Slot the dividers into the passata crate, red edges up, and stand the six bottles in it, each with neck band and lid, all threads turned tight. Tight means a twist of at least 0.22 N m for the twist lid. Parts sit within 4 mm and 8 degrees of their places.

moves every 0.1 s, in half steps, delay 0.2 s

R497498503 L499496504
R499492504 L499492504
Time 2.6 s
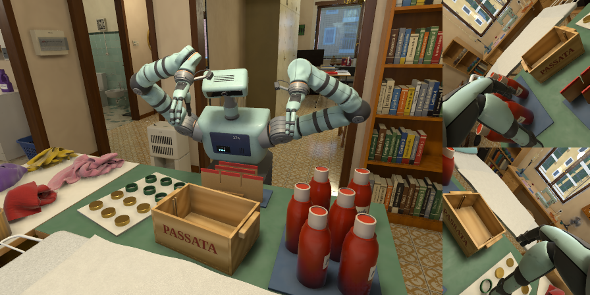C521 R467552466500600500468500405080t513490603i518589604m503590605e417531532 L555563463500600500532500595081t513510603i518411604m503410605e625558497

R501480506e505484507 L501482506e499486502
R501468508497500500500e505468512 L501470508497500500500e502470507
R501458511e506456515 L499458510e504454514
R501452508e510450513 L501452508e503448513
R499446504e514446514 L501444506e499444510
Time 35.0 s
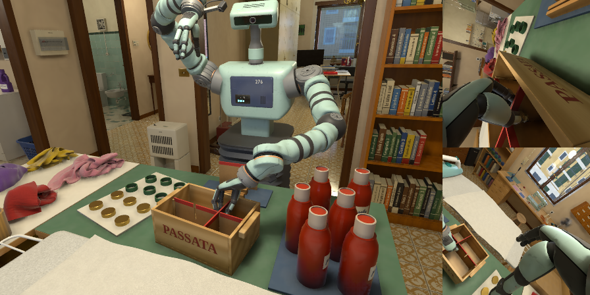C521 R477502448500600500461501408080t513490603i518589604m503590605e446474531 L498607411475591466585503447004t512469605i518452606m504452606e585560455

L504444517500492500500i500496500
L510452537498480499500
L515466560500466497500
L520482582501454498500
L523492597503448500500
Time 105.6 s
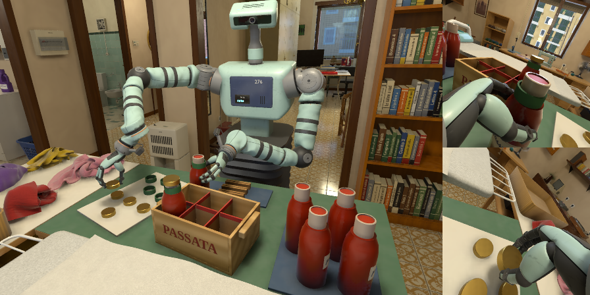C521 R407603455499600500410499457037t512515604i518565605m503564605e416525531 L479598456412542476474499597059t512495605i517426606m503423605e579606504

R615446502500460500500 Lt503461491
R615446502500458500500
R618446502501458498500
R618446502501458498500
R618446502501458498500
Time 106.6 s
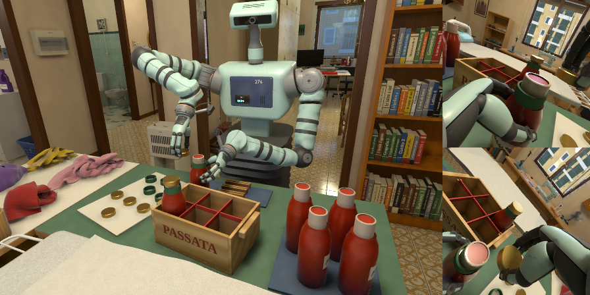C521 R468576455499600500466500406037t512515604i518565605m503564605e425506525 L479598456412542476474499597059t512495605i517426606m503423605e579606504

R520492501500492500500
hold
hold
hold
hold
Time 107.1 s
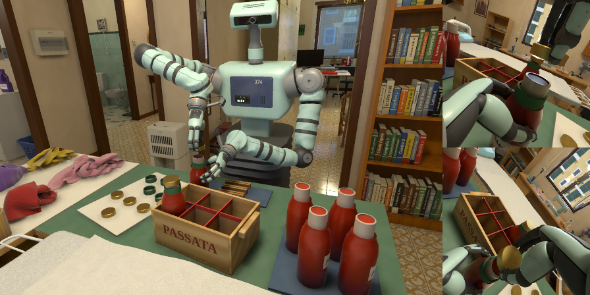C521 R478573455499600500478500402037t512515604i518565605m503564605e428504522 L479598456412542476474499597059t512495605i517426606m503423605e579606504

hold
R502498504
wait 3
R502514504499500502500
R501530506499500504500
R501528506
R500520503
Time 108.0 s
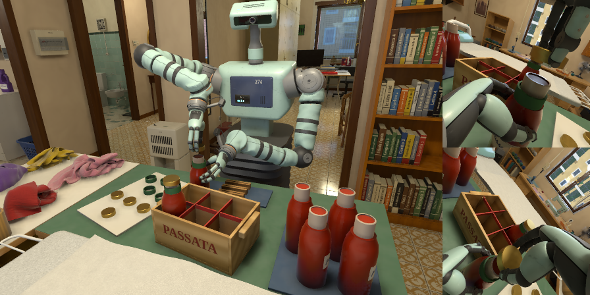C521 R478574455499600500478500402037t512515604i518565605m503564605e428505522 L479598456412542476474499597059t511495605i517426606m503423605e579606504

R502516501
R503512503
R502506504
Lt505461491
Rt503537485i499475493m501485495
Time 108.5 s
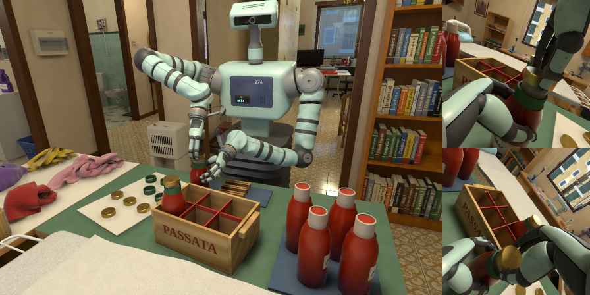C521 R478581456498600500478499402037t512515604i518565605m503564605e428508520 L479598456412542477474499597059t511495605i517426606m503423605e579606504

Rt502533488i499477495m501487496
R503498503500504500500t501529491i500481496m501488497
R503498503500524500500i500480496
R502498501502548501500t503533489i499477495m501486496
R502498501502574501500t505536486i499475493m500485495
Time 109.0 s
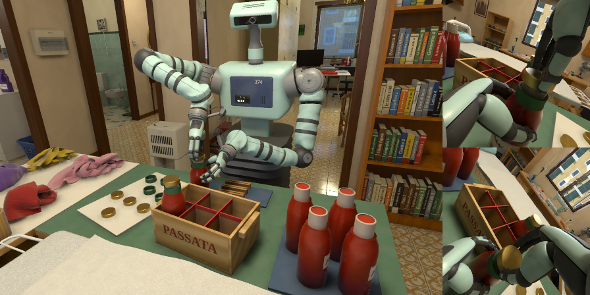C521 R478581456498600499477499403037t512515604i518566605m503565605e429508520 L479598456412542476474500597059t511495605i517426606m503423605e579606504

R504498501502594501500t506540483i499473491m500483494
R504500501500604500500i499473492
R504498501500608500500
R502498501502608501500t507540483m500484495
R502498501502606501500
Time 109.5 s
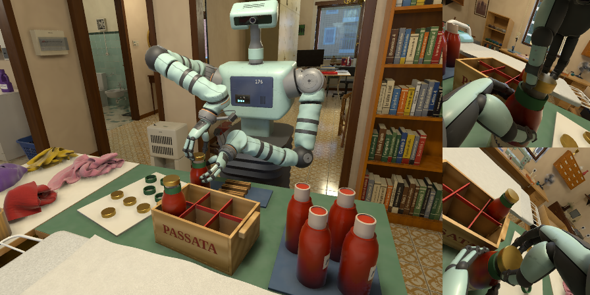C521 R478581456498600501418499443036t510515604i520565605m504565605e444507509 L479598456412542477474499597059t511495605i517426606m503423605e579606504

R502498501500606500500t508539484i497475492m500485495e550534471
R500498503500606500500t508538485i497475493 Lt506461491i500523497
R500498503500606500500t508537485i498476493
R499498502500606500500
R499498502500604500500
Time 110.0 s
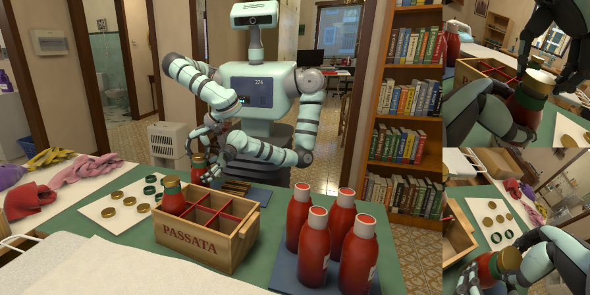C521 R478582455501600503409499541037t510515604i518565605m503565605e459513500 L479598456412542477474499597059t511495605i517426606m504423605e579606504

R497498503499604502500
R499498504499606502500e479550501
R499498504498606499500
R496498505498604499500
R496500505500604500500 Lt506462492m500516499
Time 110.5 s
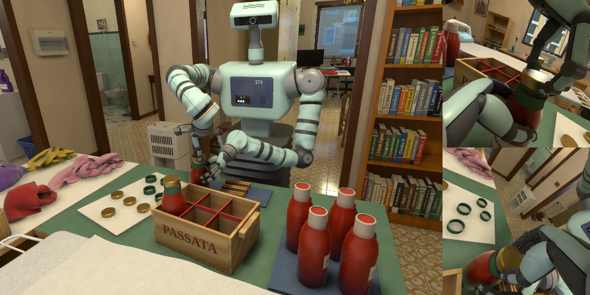C521 R478582455502600501488499599037t512515604i519565605m503565605e460524498 L479598455412542477474499597059t512495605i517426606m503423605e579606504

R499500504500606500500
R499498504500608500500e425592552
R499498504499608502500
R499498504497606500500t507537485i498474492
R502498504497602500500 Lt505461491m501516498
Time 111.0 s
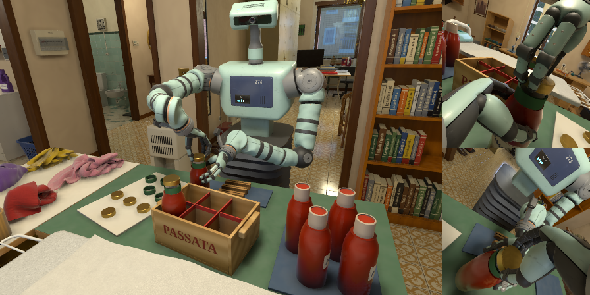C521 R478582455502600499578499562037t512515604i519565605m503564605e440543508 L479598456412542477474499597059t512495605i517426606m503423606e579606504

R503498503497594500500e484580554
R503498503497574500500
R503496503498554499500
R503496503500542500500
R503496500499536502500 Lt506459490i499524497m500517498
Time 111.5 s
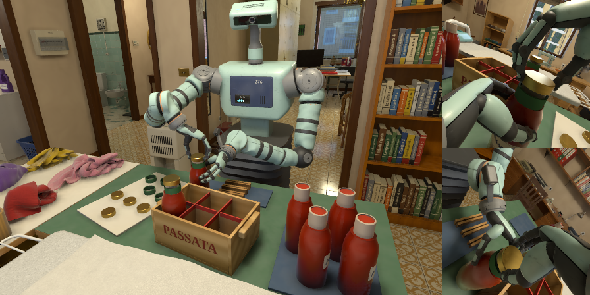C521 R477582456500600497598499478037t510516604i518565605m503565605e432565523 L479598456412542477474499597059t512495605i517426606m503423606e579606504

R503496500499522502500t512538485i498475493
Rt513536486i498476493
Rt513535487i498477494m500485496
R502496501499502502500t514534488i498478495
Rt514533488i497479495m500486496
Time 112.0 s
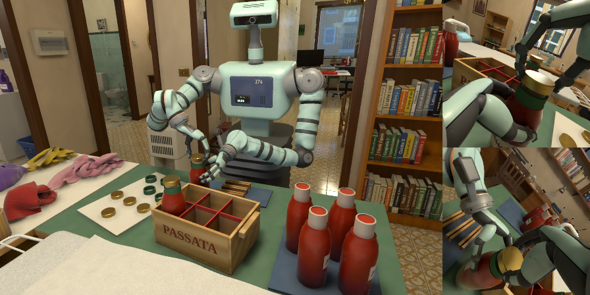C521 R477582456501600497589498454036t507516604i519565605m504565605e432569526 L479598456412542478475499597059t512495605i517426606m503423606e580606503

Rt511525493i498484496m500489497
Rt504509499i499494499m500496499
Rt499500500i501500500m500501500
Rt500499500i500501500m500501500
R502494501t500498500i500502500m500502500
Rt501498500m500502500
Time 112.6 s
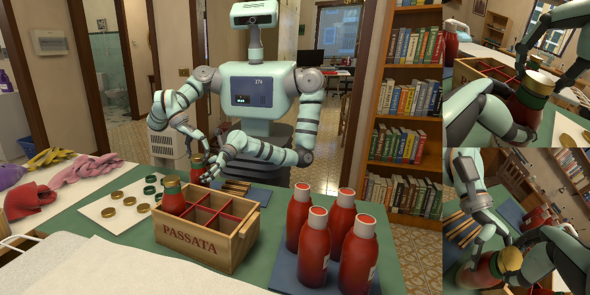C521 R477582456500600497589498454039t507514604i519566605m504566605e432569526 L479598456412542478475499597059t512495605i517426606m503423606e580606504

R503494503t502494500i499505500m500505500
R503480503t503490500i499510500m500509500
R500466503t504493500i498509500m500507500 Lt505460491m501516498
R493468505500492500500i499503500m500503500
R482476506502482501500t503500500i499498500m500498500
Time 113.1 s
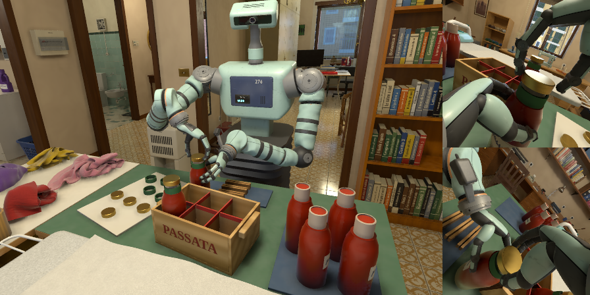C521 R477580456500600497589499454051t508509604i519572605m504572605e431568526 L479598456412542477474500597059t513496605i516426606m503423606e579606504

R461482509502466501500i500496500m500497500
R440488515502450501500
R427494519502438501500i500498500
R420496521502430501500 L502492501t504461491i500523497
R421500520502430501500 L502478501
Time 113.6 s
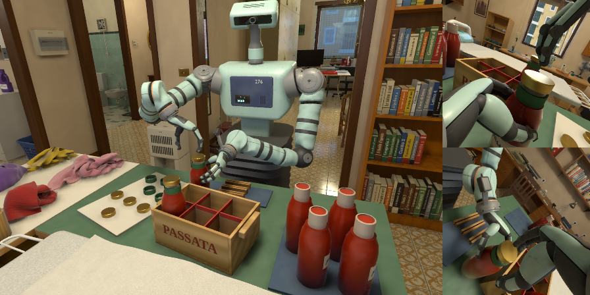C521 R468575458500600498597500478055t512505604i518574605m504573605e426559525 L479598456412542476474499597059t513496605i516426606m503423606e579606504

R425508518502434501500 L504458501
R438532516500444503500 L510438501e483494489
R452560514500456503500 L514424499e480492486
R465590510500468503500 L518408497e475486474
R478610508500478503500 L521398494497498500500e472476459
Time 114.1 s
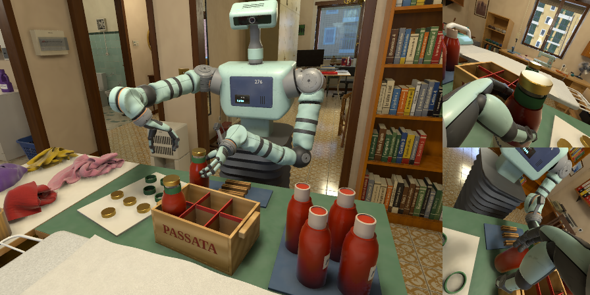C521 R447579462501600499592499538055t512505604i518573605m504573605e423542523 L479591455412542477474499597059t512495605i516426606m503423606e577605503

R491612505499488502500 L516406484e474468444
R499600504497496503500 L506424471e476464441
R503574503 L494448451e487458432
R503546503 L484468435e495454428
R503520503 L478480427e495456441
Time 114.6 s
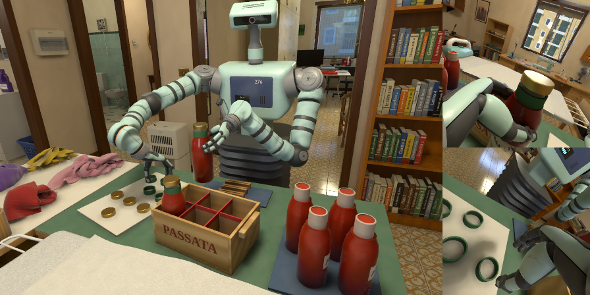C521 R441608464501600499584500554055t512505604i518573605m504573605e428551520 L482568451413542476473500596059t512496605i516426606m503423606e570599492

L476490425t504462492e493460452
L482494441e495468465
L490494463e496478476
R503496505 L498494483
hold
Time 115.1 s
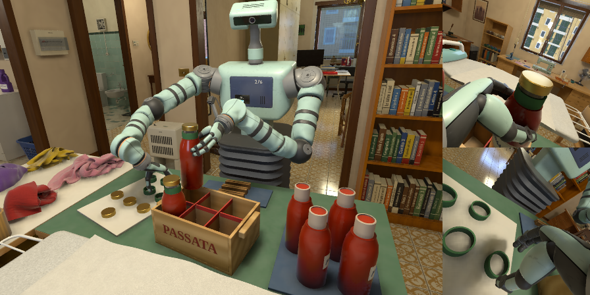C521 R441614463500600499584501554055t512506604i518573605m504573605e430555519 L476565432413542476473500596059t511495605i516426606m503423606e568588478

L504494501500498500500
L503494503
Lt506461492
hold
hold
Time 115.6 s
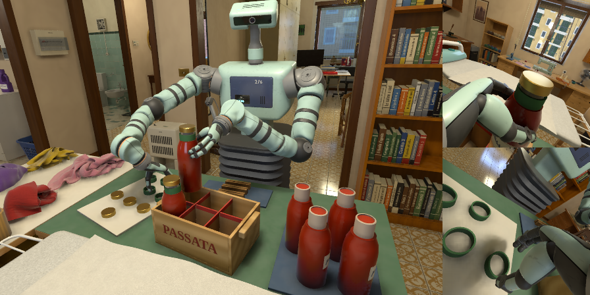C521 R441614464500600499584501554055t512506604i518573605m504573605e430555519 L475565429413542475472500596059t510496605i516426606m503423606e568587477

L506494502
R505494504 L507494504t507460491
hold
hold
hold
L502510504500500497500
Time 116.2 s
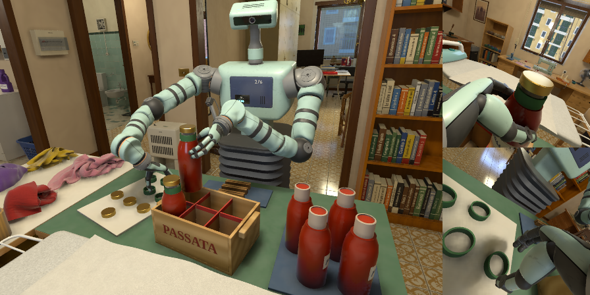C521 R441614464500600499584501554055t512505604i518573605m504573605e429555520 L475565430413542475472500596059t511496605i516426606m503423606e568587477

L501524508
L502530507
L502526504
L503514503e508500496
hold
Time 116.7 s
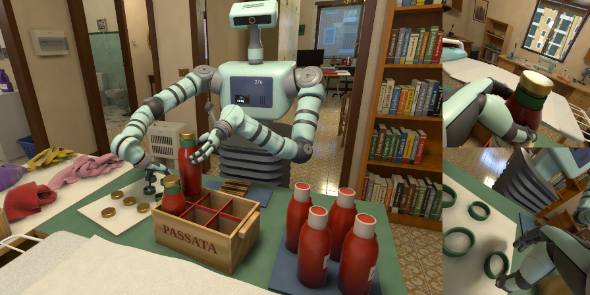C521 R441614464500600499584501554055t512505604i518573605m504573605e430555519 L475571430414544475472501596059t512496605i516426606m503423606e569589478

hold
L505492504500500500500
hold
L503494503
L503508503
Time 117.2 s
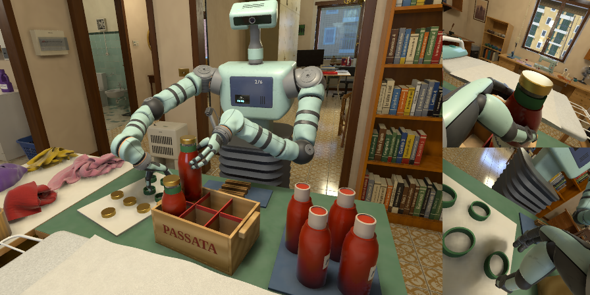C521 R441614464500600499584501554055t512505604i518573605m504573605e429555520 L475573430414544475472501596059t511496605i516426606m503423606e571590478

L504524501
L504542501
L506558502e520512507
L506560502e519510505
L506556502e515510507
